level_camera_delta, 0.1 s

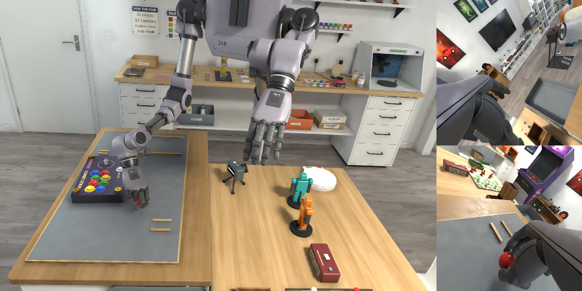R -237 779 940, 0 100 0, 53 0 -85, 28, tips 15 25 124, 22 67 126, 5 68 125, -11 40 60, -27 38 55. L 122 360 659, 0 100 0, 40 0 91, 96, tips 15 12 123, 26 -105 124, 5 -106 125, -16 -106 122, -40 -102 103. Base. Camera 1723, 3 48 87, 100 -7 0

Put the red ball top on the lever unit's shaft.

R472470535500503500485t501512497i499494499m500495498r500501497l500501498 L499500501
